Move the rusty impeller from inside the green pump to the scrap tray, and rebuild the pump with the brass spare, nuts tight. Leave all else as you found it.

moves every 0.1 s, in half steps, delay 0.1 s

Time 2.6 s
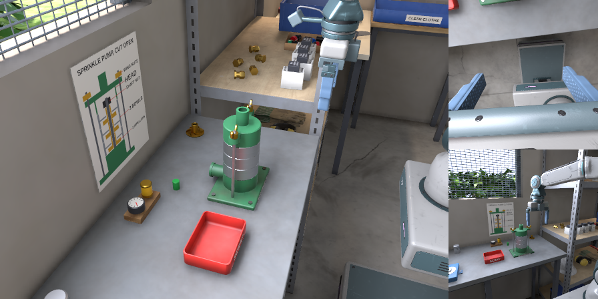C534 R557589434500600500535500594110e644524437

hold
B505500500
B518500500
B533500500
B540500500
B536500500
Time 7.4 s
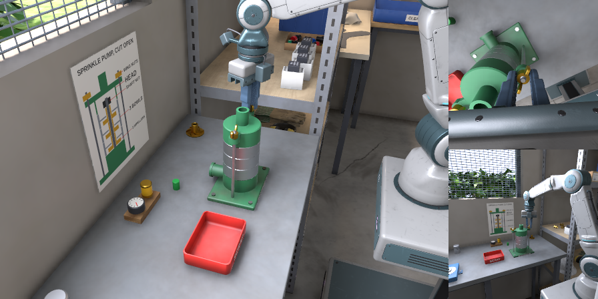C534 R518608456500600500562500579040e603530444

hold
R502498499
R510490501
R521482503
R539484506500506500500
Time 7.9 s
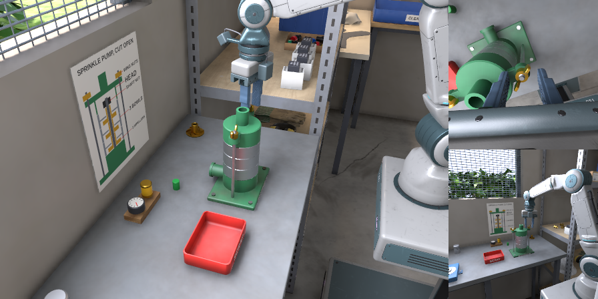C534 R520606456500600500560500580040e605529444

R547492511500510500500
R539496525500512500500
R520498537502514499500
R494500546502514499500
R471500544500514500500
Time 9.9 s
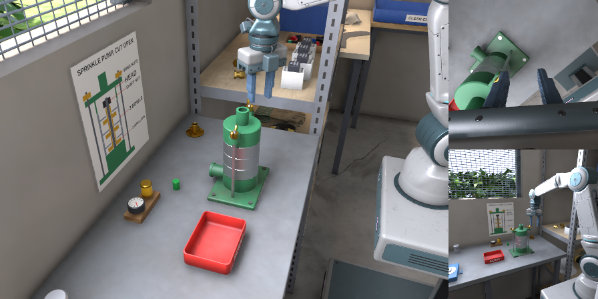C534 R522605464501600500588500547039e606529445

R472500466501512502500
R490500450501512502500
R512500443500512500500
R533500454498512501500
R542498474498512501500
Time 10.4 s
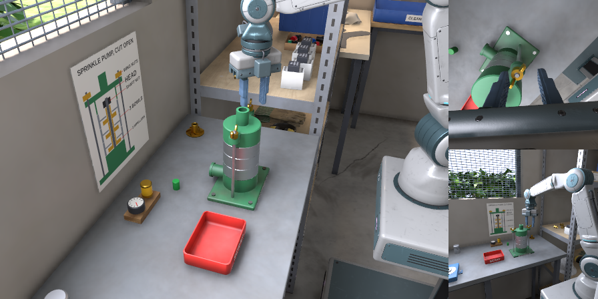C534 R522605454500600500593500537040e607529443

R543498501500514500500
R535498523500514500500
R517498543500514500500
R496498554500512500500
R474500545501512497500
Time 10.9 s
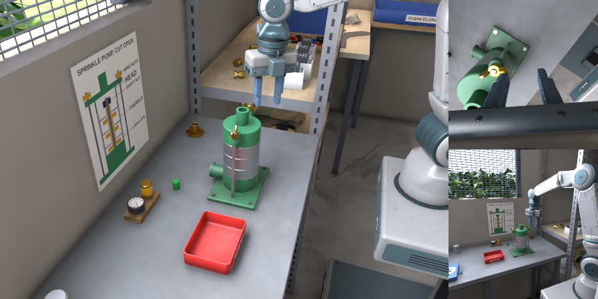C534 R528604459499600500596501526040e612527444

R462500526502514499500
R458502498500514500500
R464500476501514502500
R479500454500512500500
R494500445500512500500
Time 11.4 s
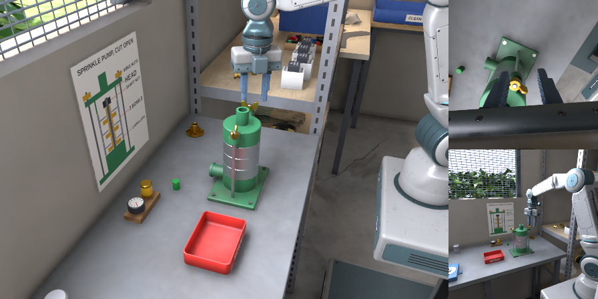C534 R520605459500600500599499514040e604529443

R494500468
R487500498
R488500515
R495500510
hold
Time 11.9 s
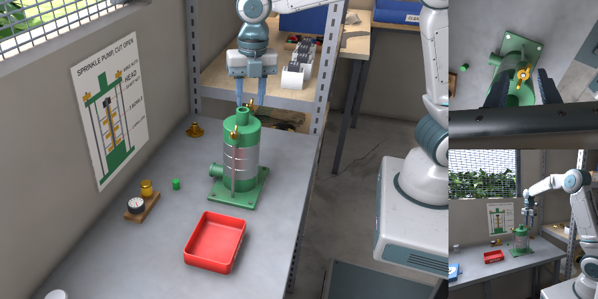C534 R518604456500600500599500511040e603530443

R500500500
R500502500
R501510497
R502518499
hold
R500506500
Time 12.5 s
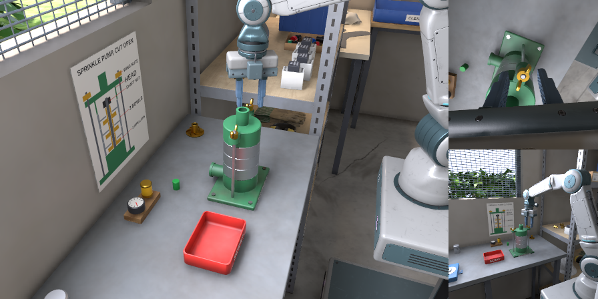C534 R518607456500600500599500512040e603530443

hold
R500500500500500500460
hold
hold
hold
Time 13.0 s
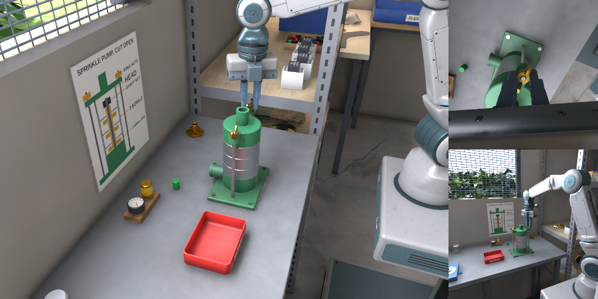C534 R518607456500600500599500511016e603530443

R501500502500476500500
R501500502500432500500
R501500502500398500500
R500500500500386500500
R498498501500402500500
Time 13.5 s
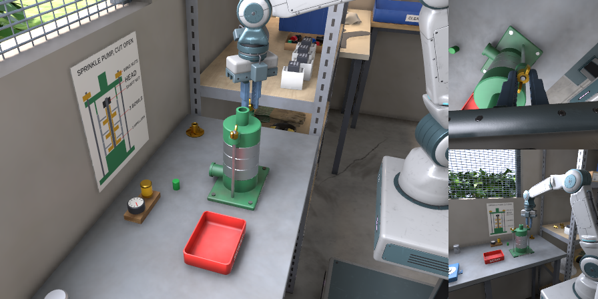C534 R518607456500600500582500558016e603530444

R498494501500434500500
R500492500500466500500
R500496500501486502500
hold
R500500500
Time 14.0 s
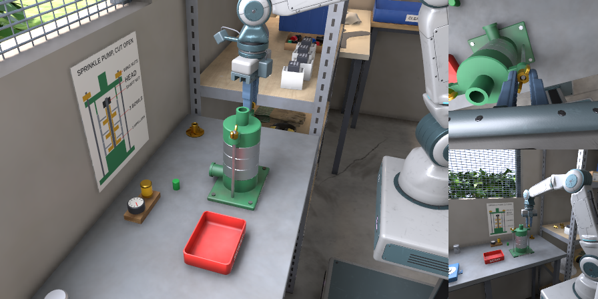C534 R518606456500600500551500586016e603530445

hold
R500488500
R501470502
R504458510500498500500
R507458526500496500500
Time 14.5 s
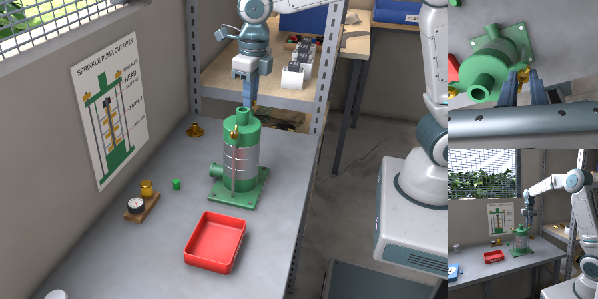C534 R518602456500600501551500586016e604530445

R513476551500496500500
R518506574500494500500
R522536585499492498500
R521556586500492500500
R520568582500492500500
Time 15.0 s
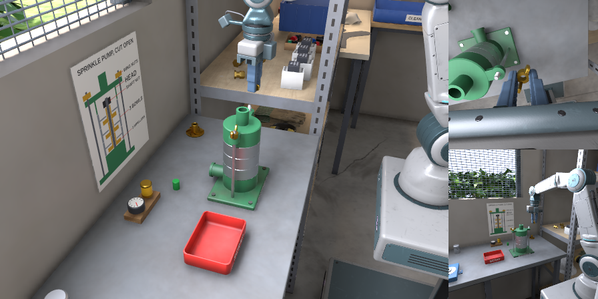C534 R522603472500600500546500589016e605529449

R520574577500490500500e482508516
R518580571500490500500
R515586566502490499500
R514590560503490501500
R512594554501490502500
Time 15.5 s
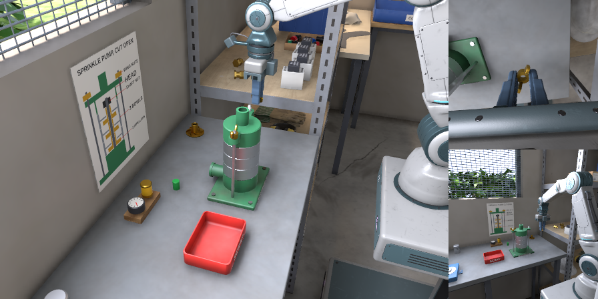C534 R526623490501600500538500592016e599533455

R510598543500492500500
R508600532500492500500
R504594521500494500500
R504580510501496502500
R502560503
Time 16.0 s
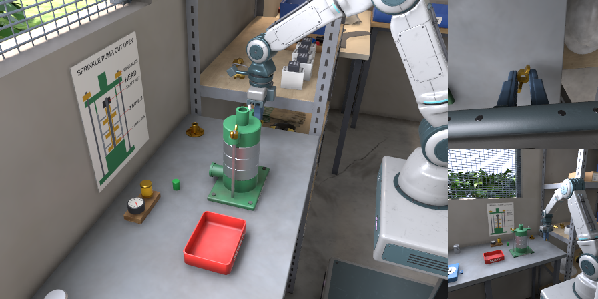C534 R529647499500600500532500595016e589539461

R500542500
R500522500
R500510500
R502504499499500498520
hold
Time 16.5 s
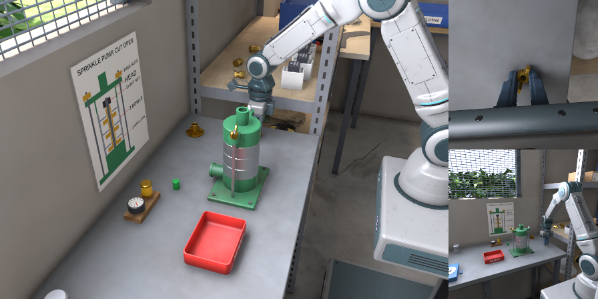C534 R529654499499600500531500595016e586540462

hold
hold
hold
hold
R501476502
R501450502
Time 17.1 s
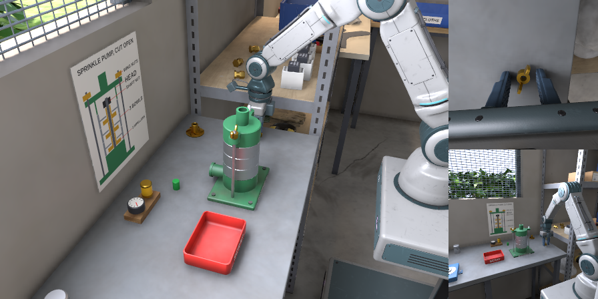C534 R529655499500600500531500595036e587540462

R500418500501504502500
R499398494500510500500
R494388483500520500500
R491388470500528500500
R488394454500532500500
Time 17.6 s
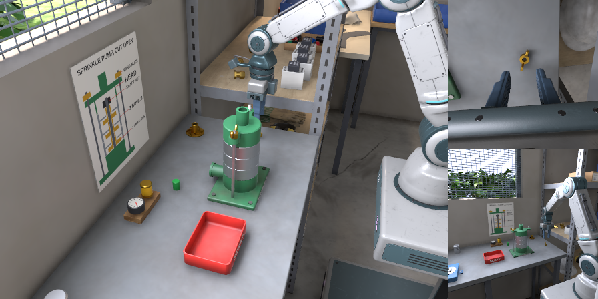C534 R528632497500600500540500591036e597533456

R485400441500534500503
R479410428499538498500
R476418420499540498500
R474428413500540500500
R475434407500540500500
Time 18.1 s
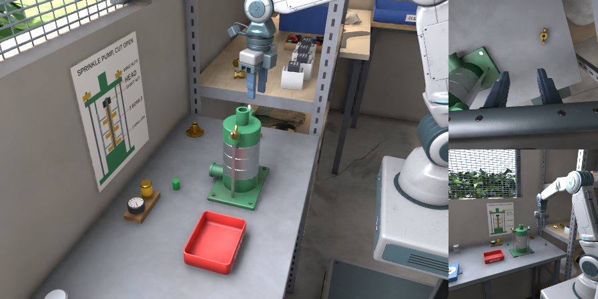C534 R523608480500600500568499574039e604530449

R474442401500542500500
R471448400498542501500
R471454396498542501500
R470462394499540498500
R469474390499538498500
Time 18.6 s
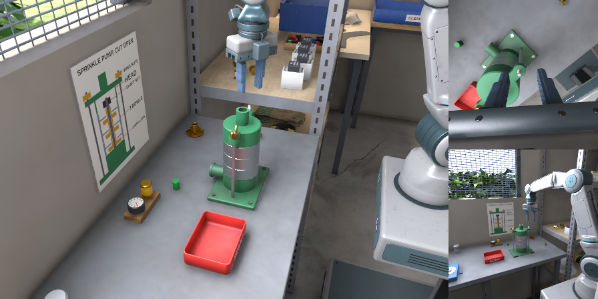C534 R516594455500600500589500545039e602530442

R467484391500536500500
R471500393498534501500
R472518402498530501500
R478536431500524500500
R487540461500516500500
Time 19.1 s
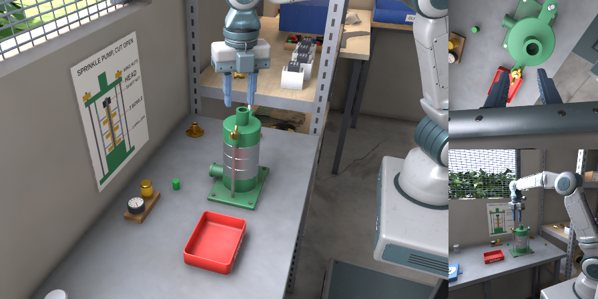C534 R508594429500600500599500517039e595534434

R496528486
R501512497498504501500
hold
hold
hold
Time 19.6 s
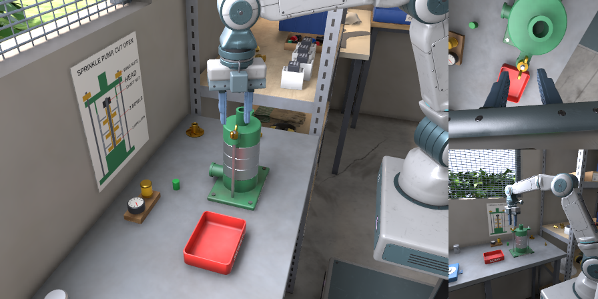C534 R508599426500600500599500511039e595534434

hold
R498518501
R497536502
R498546501
R501542502
R501526502
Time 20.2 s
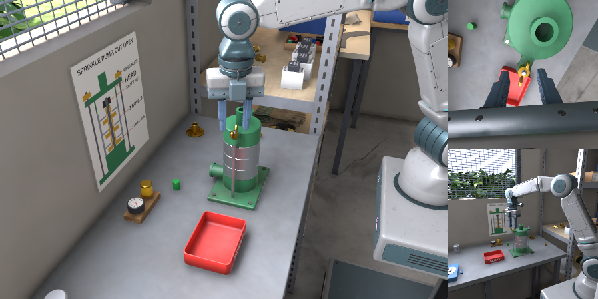C534 R507606426500600500599500511039e594535433

hold
hold
R502500499500500500461
hold
R500500500
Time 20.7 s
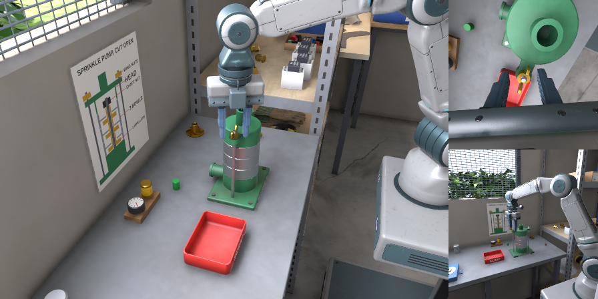C534 R507608426500600500599500511019e594535433

hold
hold
hold
R500498500500454500500
R500498500500408500500
R498498501500384500500
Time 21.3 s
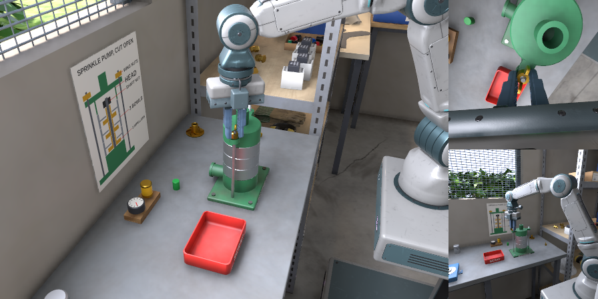C534 R507608426500600500592500540016e593535434

R498498501500390500524
R498500501500428500500
R500500500500470500500
hold
R500498500
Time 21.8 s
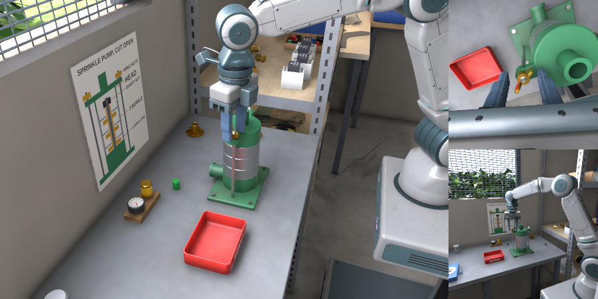C534 R507608426500600500559500581040e593535437

R490490499
R480482498
R464484494500506500500
R454494491500510500500
R461498475500512500500
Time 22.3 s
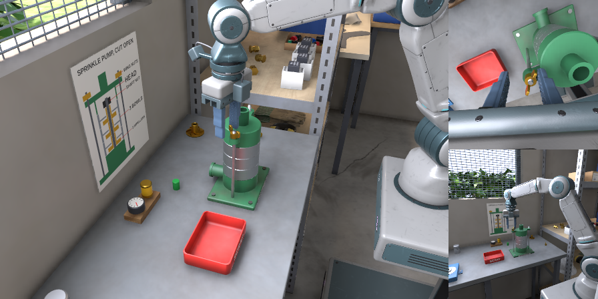C534 R501605425500600500562500578040e587538436

R480500463501512502500
R508500455501514502500
R532500457500514500500
R545498477498514501500
R546498498498512501500
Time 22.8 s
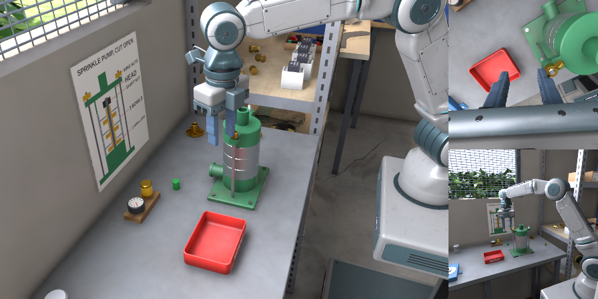C534 R503605416500600501570500571040e589537432

R533498527500514500500
R517500543499514498500
R494500551499514498500
R473498552502514499500
R457500536502514499500
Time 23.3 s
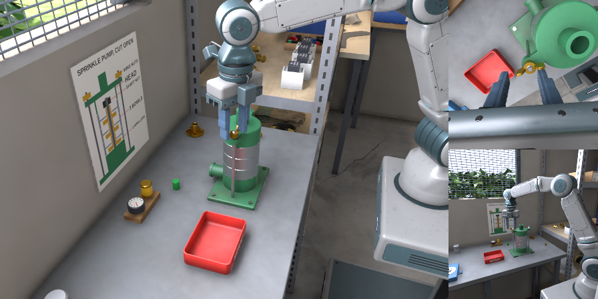C534 R505605425500600500578500563040e592535435

R453500515500512500500
R460500489500512500500
R473500467501512502500
R495500451501512502500
R519500448500512500500
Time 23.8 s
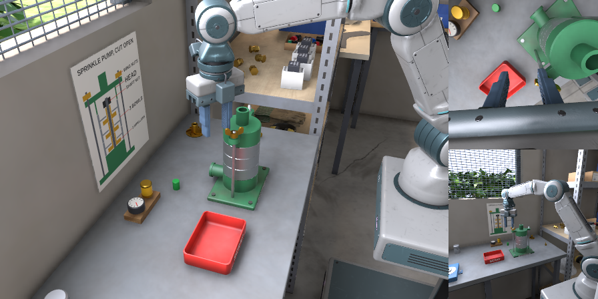C534 R497605422500600501585499553040e584540433

R537498465498514501500
R544498484498514501500
R539498513500512500500
R528498534500512500500
R507500550499514498500
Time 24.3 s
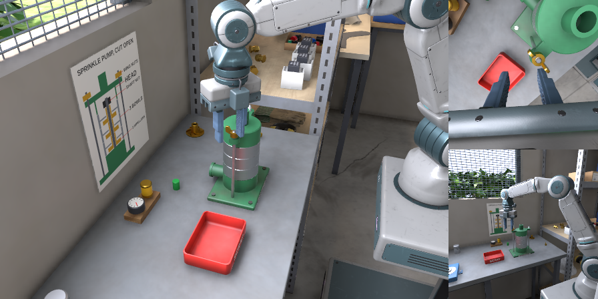C534 R506605420499600500590500544039e592535433

R486498558499514498500
R466500547502514499500
R457500529502514499500
R458500498500512500500
R466500476501512502500
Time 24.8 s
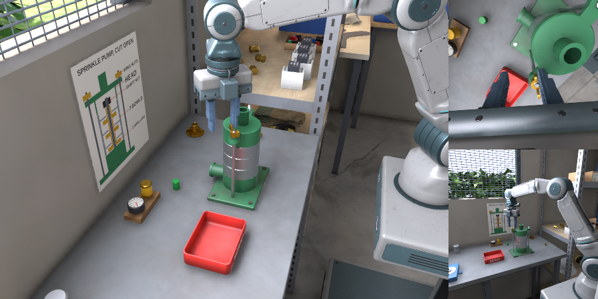C534 R499604429501600500595499532040e586539434

R483500457501512502500
R505500447500512500500
R526500458500512500500
R538498474500514500500
R543498501500514500500
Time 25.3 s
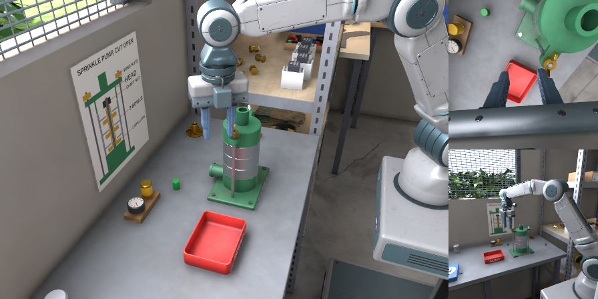C534 R501605420500600501598500522039e588538431

R536498524498514501500
R523498545500514500500
R506498555499512498500
R507500534501508497500
R512500504
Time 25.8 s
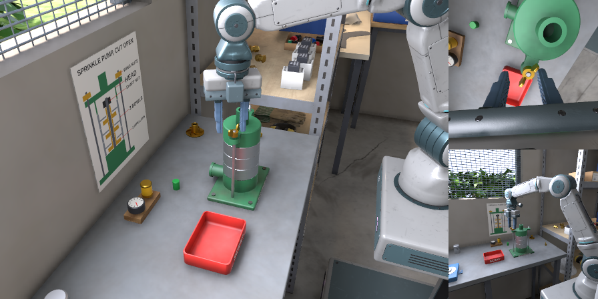C534 R506604428500600500599500512040e593535434

R513498487
R506500491
hold
hold
R500510500
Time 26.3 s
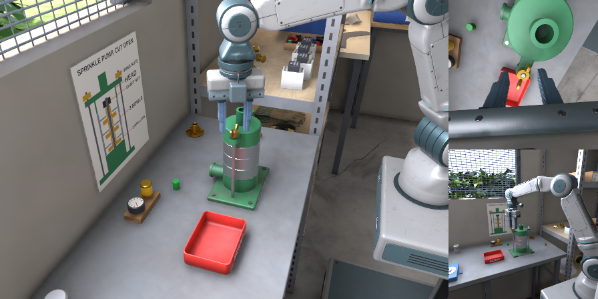C534 R507604426500600501599500511040e594534433

R500518500
R500516500
hold
hold
R500500500500500500460
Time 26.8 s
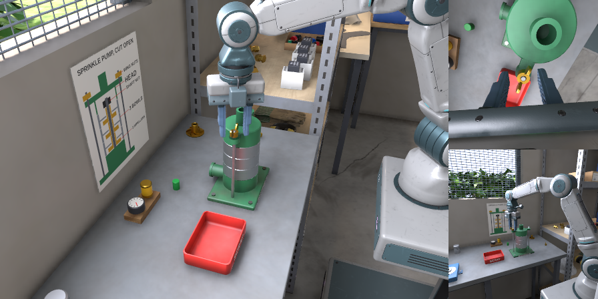C534 R507607426500600501599500512040e594535433

hold
hold
hold
R500500500500492500500
R500500500500454500500e502500499
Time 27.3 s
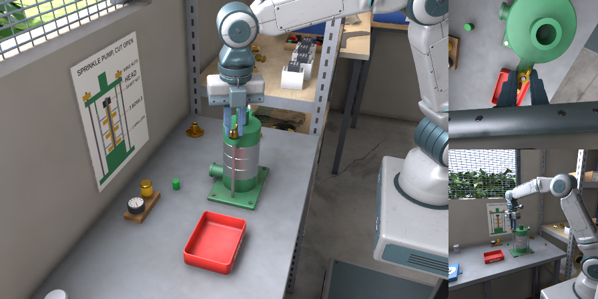C534 R507607426500600501599500513016e594535433

R500500500500412500500
R500500500500388500500
R501498502500390500500
R501496502500418500500
R500492500500450500500
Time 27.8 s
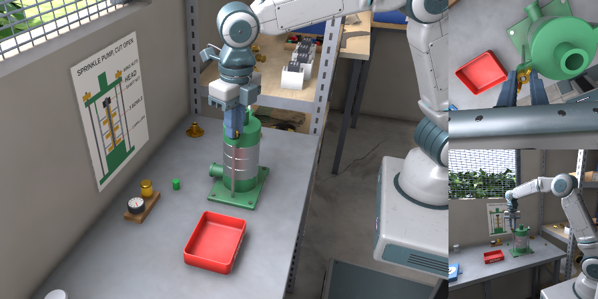C534 R508607426500600501559500581016e594534435

R500494500500478500500
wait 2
R500500500500500500500
R500496500
R500480500
R502460499
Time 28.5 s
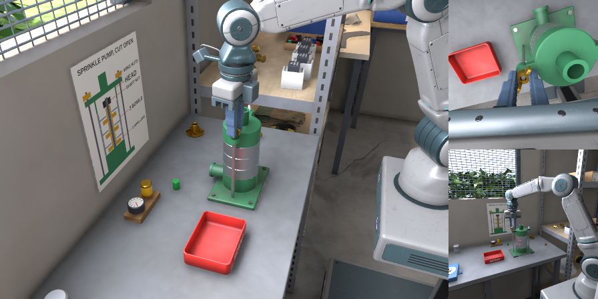C534 R507606426500600501550500586016e594534436

R505446490500498500500
R511448479500496500500
R518476461500494500500
R525510449500494500500
R530546439500494500500
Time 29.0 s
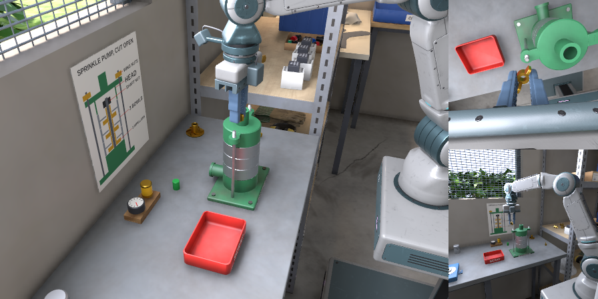C534 R510596420500600501548500588016e597533434

R531570436499492498500
R529584437499490498500
R525590442500490500500
R526592446500490500500
R523594450500490500500
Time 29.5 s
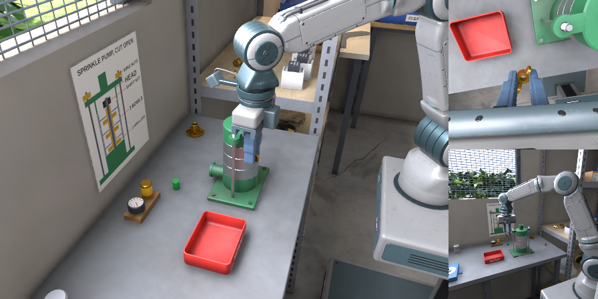C534 R517615405500600501541499591016e597533430

R521596454500492500500
R519598458500492500500
R519600462498492501500
R516598469498492501500
R510586478500494500500
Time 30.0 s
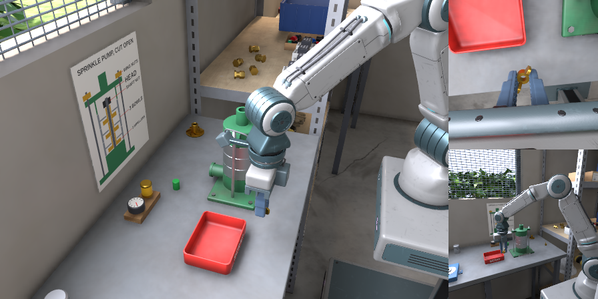C534 R523640394500600500534500594016e591538424

R506570487500496500500
R502550496
R502532499
R498514501
R500506500500498500520
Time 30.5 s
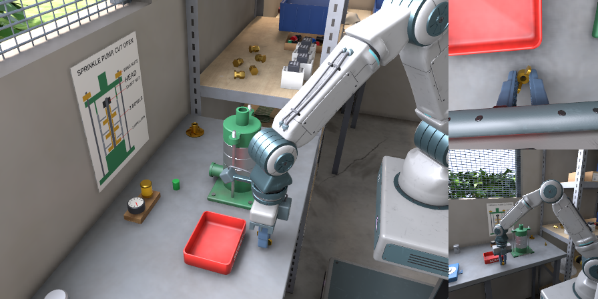C534 R524654392500600500532500595016e586541422

hold
R500502500500500500500
hold
hold
hold
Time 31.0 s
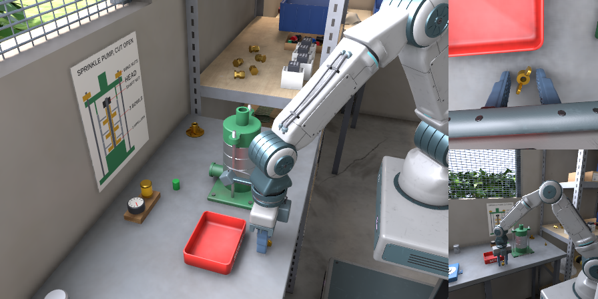C534 R524655392500600500531500595036e586542422

R499478503
R499454503
R501422502
R500402504500500500503
R498392515
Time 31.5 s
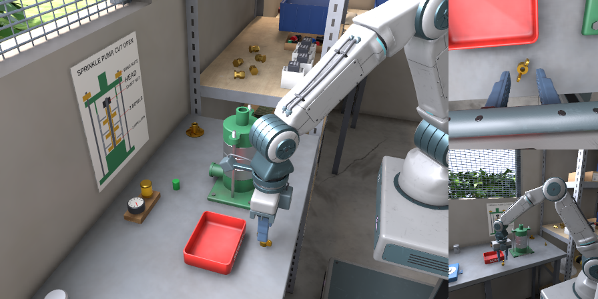C534 R524641392500600500531500595039e592537424

R494392528500500500504
R490398541
R489402551502500499504
R488408564
R485412571500500500503
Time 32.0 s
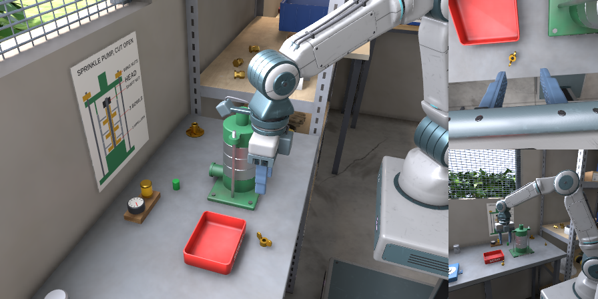C534 R521615403500600501531499595047e600532431

R482418577
R482422582500502500500
R480430585
R480438590
R479452595
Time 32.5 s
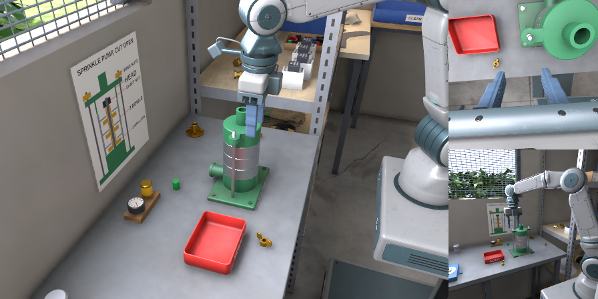C534 R516596424500600500532500595050e603530437

R479466595
R481498580
R485528556
R494556528
R497566511
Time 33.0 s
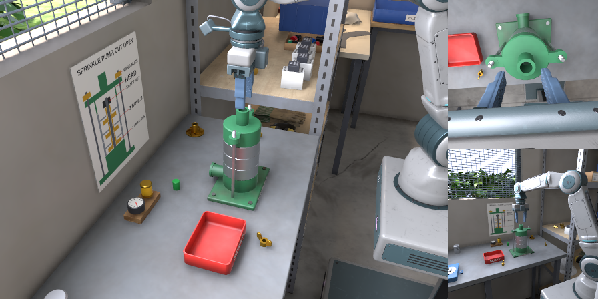C534 R513598441500600500532500595050e600531441

R501558502
R500538500
R500518500
R500506500
hold
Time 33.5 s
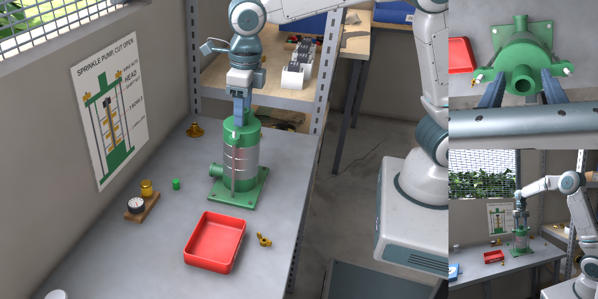C534 R513607441500600501532500595050e599532441

R500498500500500500460
R500500500500500500460
R500500500500500500460
R500500500500500500490
R500500500500500500490
R500500500500500500490
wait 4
R500478500
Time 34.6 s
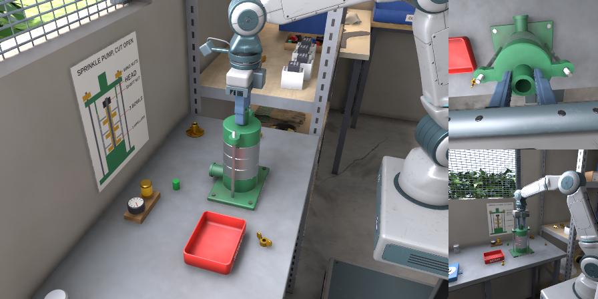C534 R512606441500600501532500595030e599532441

R502454499
R501424502
R500410504
R491416527
R482436554
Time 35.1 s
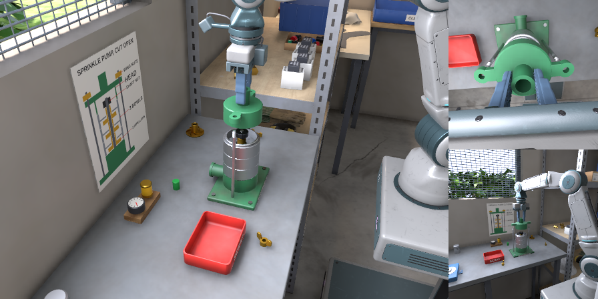C534 R512589443500600501532499595030e600531442

R470464585
R465488599
R463516603
R463538600
R467560591
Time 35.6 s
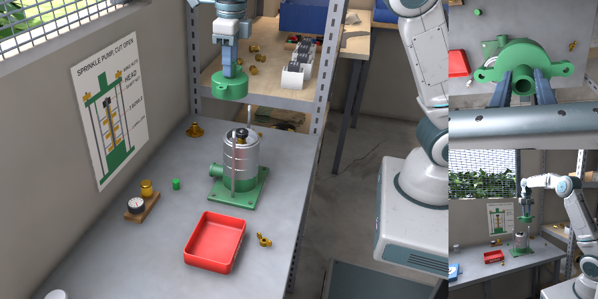C534 R503589466500600500532500595030e589537449

R472576576500498500500
R479592558
R484602543e473520510
R489608528
R495610515
